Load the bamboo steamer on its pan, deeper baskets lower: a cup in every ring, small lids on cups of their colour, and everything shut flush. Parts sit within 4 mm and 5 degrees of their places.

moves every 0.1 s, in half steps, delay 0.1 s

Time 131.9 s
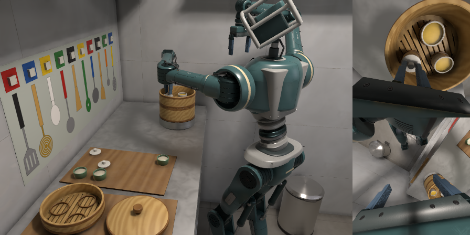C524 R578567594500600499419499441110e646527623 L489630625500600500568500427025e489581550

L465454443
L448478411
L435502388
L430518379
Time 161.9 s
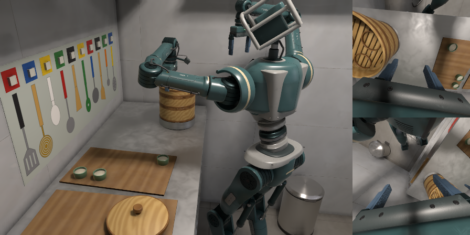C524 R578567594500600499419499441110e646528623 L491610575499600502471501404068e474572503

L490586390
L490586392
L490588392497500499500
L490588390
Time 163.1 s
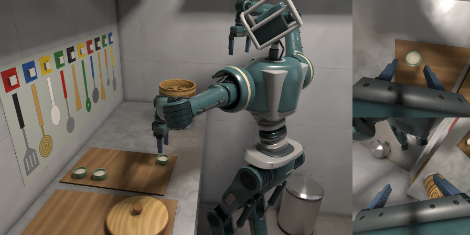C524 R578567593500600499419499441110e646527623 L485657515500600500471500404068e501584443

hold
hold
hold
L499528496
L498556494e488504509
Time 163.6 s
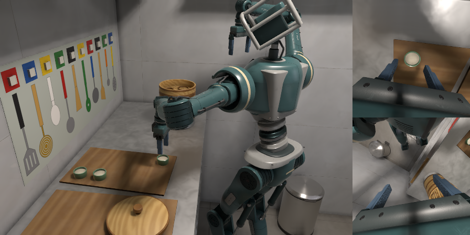C524 R578567594500600499419499441110e646527623 L485658514500600500471500404068e501584443

L498566494e482508514
L499558498500500500478
L500536500
L502516499
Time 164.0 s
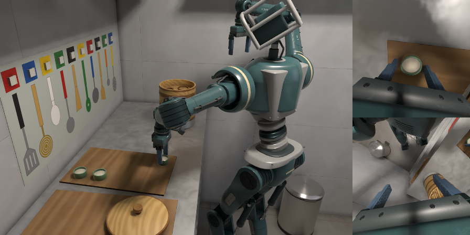C524 R578567593500600499419499441110e646527623 L484670513500600500471500404068e498585445

hold
hold
hold
hold
L500500500500500500504
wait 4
L501478508
L499452520
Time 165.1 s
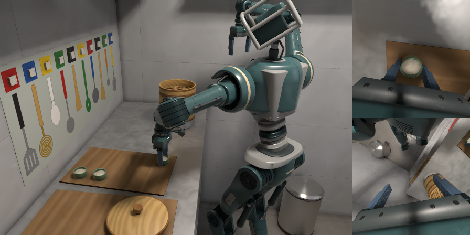C524 R578567594500600499419499441110e646527623 L485672513500600500471500404053e497585446

L500424543
L500406566
L502400583
L502400589
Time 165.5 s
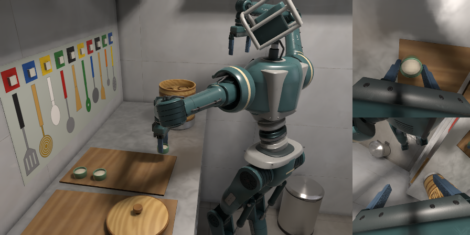C524 R578567593500600499419499441110e646527623 L485660519500600500471500404053e494585449

L502404594
L502406598
L501412603
L501418607501500502500e453472617
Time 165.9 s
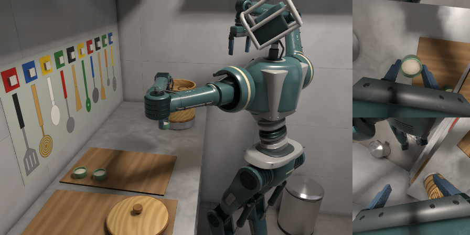C524 R578567593500600499419499441110e646527623 L485637540500600500471500404053e482585465

L503424613e463462620
L504430614
L503438619
L503444623
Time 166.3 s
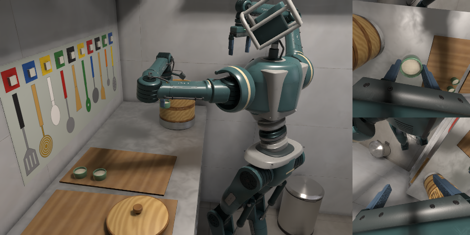C524 R578568594500600499419499441110e646527623 L486622560500600500471500404053e474578490

L502452628
L503460630
L503472634
L503482634
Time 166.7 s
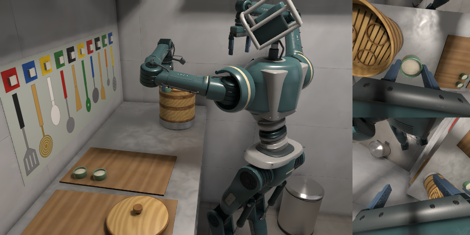C524 R578567594500600499419499441110e646527623 L487610590500600499471500404053e475572518

L501496630e554480618
L500506622e563488613
L500508594
L501510564
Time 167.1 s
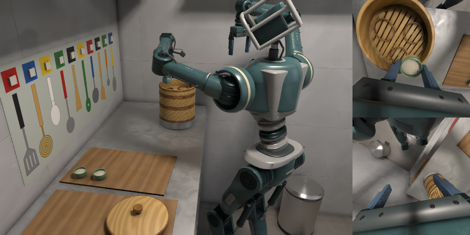C524 R578568594500600499419499441110e646528623 L488608617501600499471500404053e486569543

L497508531
hold
hold
hold
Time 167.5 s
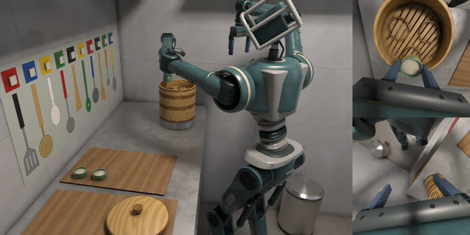C524 R578567594500600499419499441110e646528623 L488609625500600500471500404053e492569551

hold
L502526499
L504552499
L501560497
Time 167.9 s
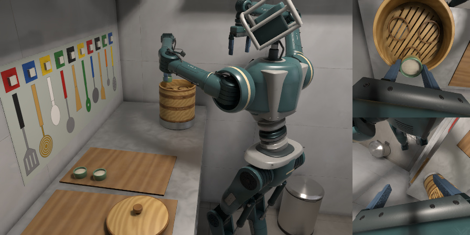C524 R578567594500600499419499441110e646528623 L488611625500600500471500404053e492570551

L499550498
L502536499
L502526499
L500514500
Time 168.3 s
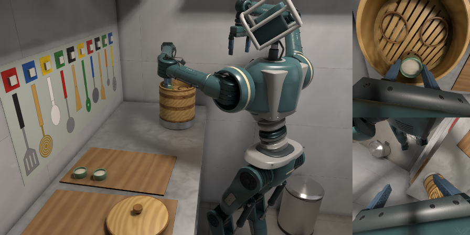C524 R578567594500600499419499441110e646528623 L488622625500600500471500404053e490575550

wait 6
L500500500
hold
hold
hold
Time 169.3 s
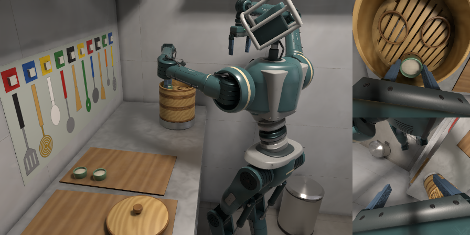C524 R578567594500600499419499441110e646528623 L489623625500600500471500404053e490576550

L500500500500500500510
L500500500500500500509
hold
hold
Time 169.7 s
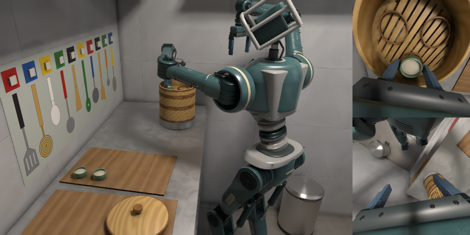C524 R578567594500600499419499441110e646528623 L489623625500600500471500404062e490576550

L500492500
L500472500
L496452495500500500506
L491446482
L480452459500498500500
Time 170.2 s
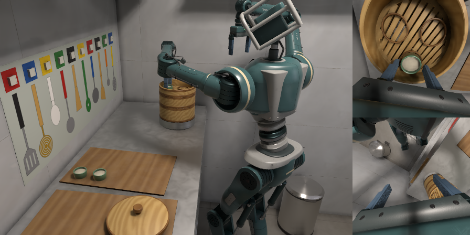C524 R578567594500600499419499441110e646528623 L488619625500600500471500404062e490573550

L462470425500490500500
L449488395500484500500
L443504381499478498500
L442512377499474498500
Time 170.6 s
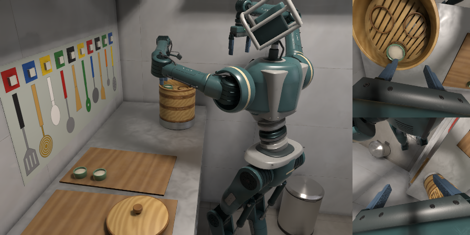C524 R578567594500600499419499441110e646528623 L483611614500600500475500403068e482571536

L442518377498470501500
L442522379498470501500
L442526379497472499500
L442530379499472498500
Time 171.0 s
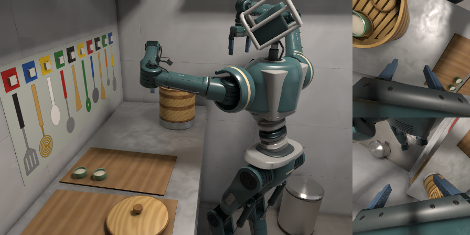C524 R578567594500600499419499441110e646528623 L469614585499600501497501400068e474575511

L443532381500472500500
L443534381498472501500
L444536382498472501500
L444540382500472500500
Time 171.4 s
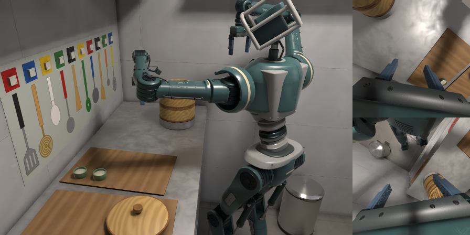C524 R578567593500600499419499441110e646528623 L457621560500600500517501401068e474580488

L444542384500472500500
L444546384497472499500
L445548386500472500500
L445552386500472500500
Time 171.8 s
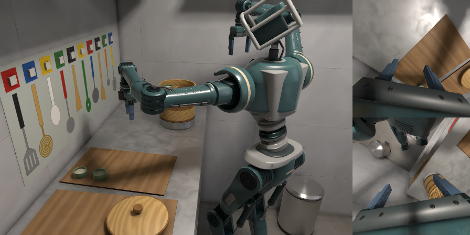C524 R578567593500600499419499441110e646528623 L447629538500600501535501406068e480584469

L445554386498472501500
L446556388498472501500
L447560390500472500500
L448564394500474500500
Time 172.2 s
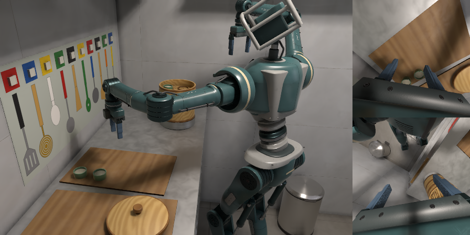C524 R578567594500600499419499441110e646528623 L433641511500600500555500417068e487585458

L452566398500480500500
L457560412499486503500
L468544435499492503500
L480528460
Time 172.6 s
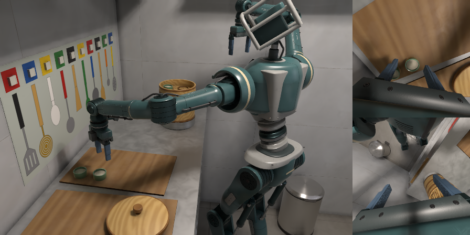C524 R578567593500600499419499441110e646528623 L423655490500600500567500426068e488586456

L491514482
hold
hold
L501498502
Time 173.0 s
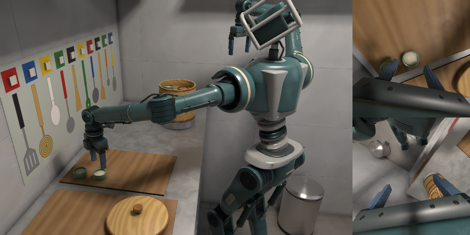C524 R578567594500600499419499441110e646528623 L421659485500600500568500427068e488586456

hold
hold
hold
L499528503
L499554503
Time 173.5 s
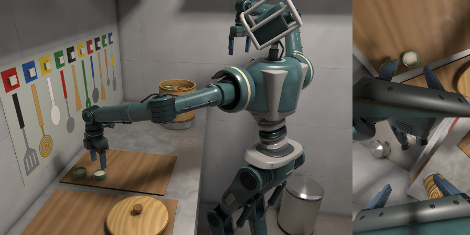C524 R578567594500600499419499441110e646528623 L421658485500600500568500427068e488586456

L498564501499498498500
L500556500500498500478
L502536499500500500500
L500514500
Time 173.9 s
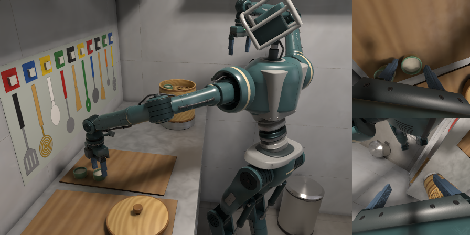C524 R578567594500600499419499441110e646528623 L420670486500600500569500427068e485588460

hold
L500500500
hold
hold
L500500500500500500504
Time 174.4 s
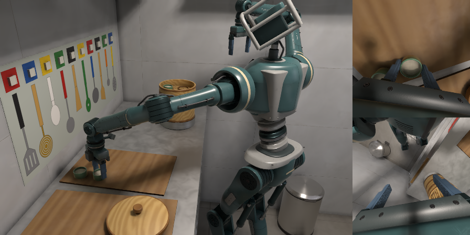C524 R578567594500600499419499441110e646528623 L420672486500600500568500427053e485588460

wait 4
L503478503
L509454512
L521434539
L538424565
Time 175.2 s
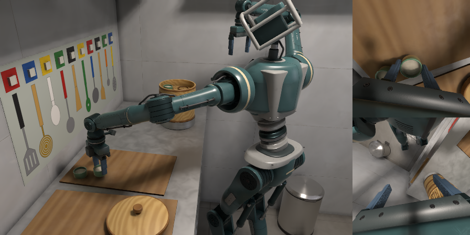C524 R578567593500600499419499441110e646528623 L422666487500600500569500427053e486587459

L550422586
L555424592
L557428598
L560432599
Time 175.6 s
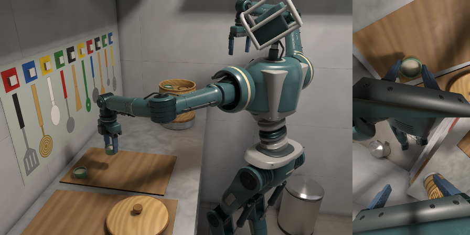C524 R578567594500600499419499441110e646528623 L432650505500600500569500427053e488585456

L561438603
L562440605
L562442605
L564444604
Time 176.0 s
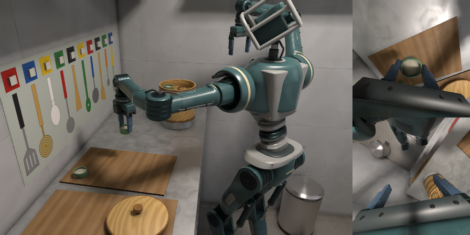C524 R578567593500600499419499441110e646528623 L443638523500600500569500427053e485585461

Re500500500 L563446607e468490566
L563448607
L563450608
L565456608
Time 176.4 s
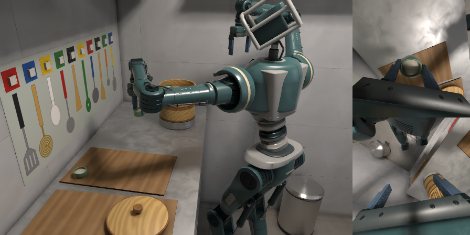C524 R578567594500600499419499441110e646528623 L458625548500600499568499427053e478584475

L566458610
L566458610
L566462610501500502500e493476610
L566464610e502472611
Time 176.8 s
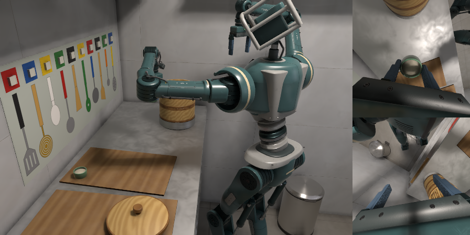C524 R578567594500600499419499441110e646528623 L472616571501600499568499427053e473581496

L567470611e511476612
L567474613502500499500e522468612
L568478615e533462612
L568480615e543466610
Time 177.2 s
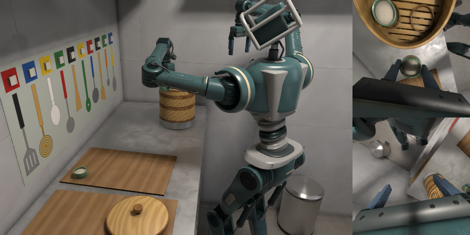C524 R578568594500600499419499441110e646528623 L487610594500600499568499427053e475575520

L568488615e552478613
L567496613
L566504610
L561510603
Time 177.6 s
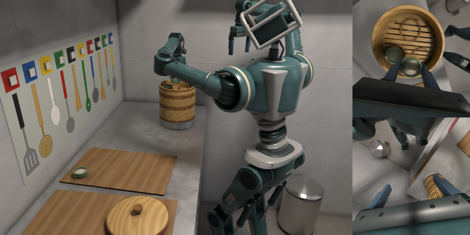C524 R578567594500600499419499441110e646527623 L499608615500600499568499427053e486570543

L548510580
L531508552
L512506525
hold
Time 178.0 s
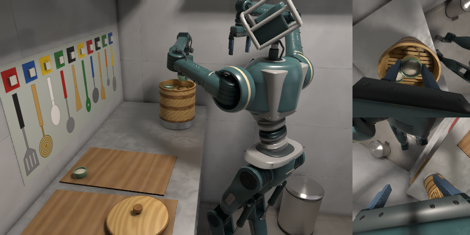C524 R578567594500600499419499441110e646527623 L510609633500600500568500427053e500569559

hold
hold
hold
L502526499
L502550499
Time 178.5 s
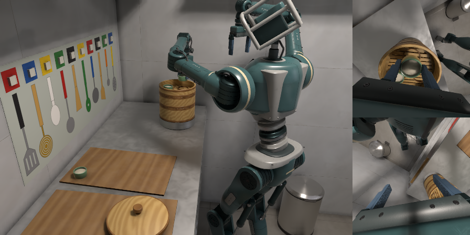C524 R578567594500600499419499441110e646527623 L510610633500600500568500427053e501570560

L500558500
L500546500
L500534500
L500526500
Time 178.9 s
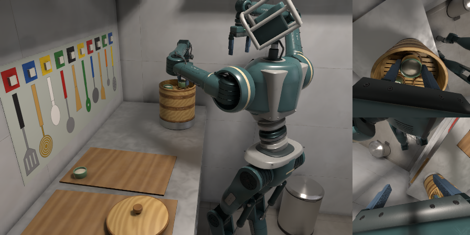C524 R578567594500600499419499441110e646527623 L510620633500600500568500427053e499575560

L500514500
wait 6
L500500500
hold
hold
hold
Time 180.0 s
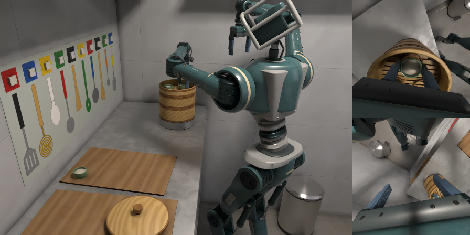C524 R578567594500600499419499441110e646527623 L510623633500600500568500427053e498576560

L500500500500500500510
L500500500500500500509
hold
hold
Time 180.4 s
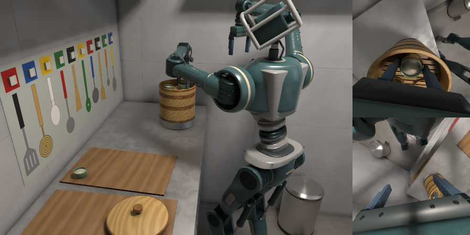C524 R578567594500600499419499441110e646527623 L510623633500600500568500427062e498576560

L500492500
L500472500
L497448497500500500506
L490430487
L474430465
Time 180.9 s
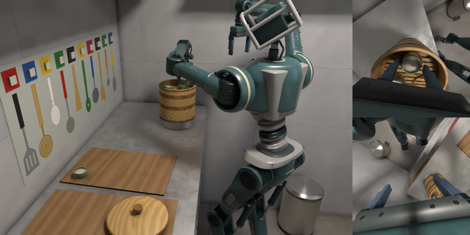C524 R578567594500600499419499441110e646527623 L510617633500600500568500427065e499574560

L448450432499504503500
L428480408499506503500
L419504396498508501500
L420518394496508501500
